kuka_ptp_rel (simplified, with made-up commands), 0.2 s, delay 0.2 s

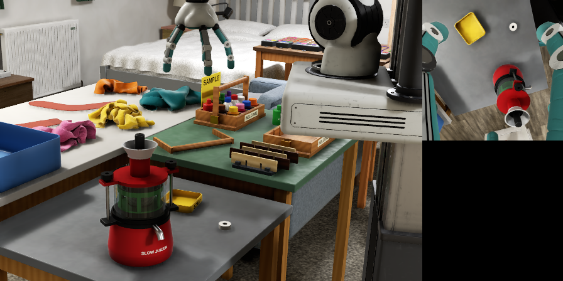R joints 31 6 126 0 48 -116, 406 -206 422, 0 0 -100, 9 100 0, 155, tips 0 -86 147, 81 -27 147, 50 69 147, -50 69 147, -81 -27 147. Torso joints 839. Base. Camera 100 1291 712, 16 -94 -31, -98 -18 3

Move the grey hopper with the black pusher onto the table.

PTP_REL {A1 -6.50, A2 0.79, A3 0.77, A4 0.00, A5 -1.87, A6 18.45}
GRIP(125.9)
SET_thumb({thumb_x 0.0, thumb_y 2.9, thumb_z 0.1})
SET_index({index_x -7.0, index_y 2.0, index_z 0.0})
SET_middle({middle_x -4.1, middle_y -5.5, middle_z 0.0})
SET_ring({ring_x 4.1, ring_y -5.5, ring_z 0.1})
SET_little({little_x 7.0, little_y 2.0, little_z 0.0})
